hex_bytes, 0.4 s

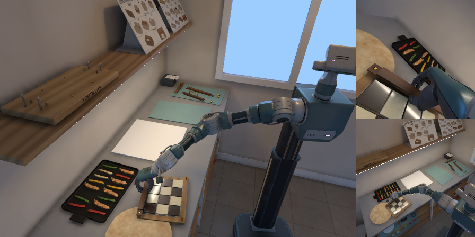R -127 952 851, -1 100 1, -99 -1 12, 19, tips 15 30 124, 23 63 126, 7 64 125, -10 43 56, -22 42 51. Base. Camera 1009, 2 53 84, 100 -3 0

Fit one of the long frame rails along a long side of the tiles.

80080587580384C802F53800800800800800800800800800800800800800800800800800800
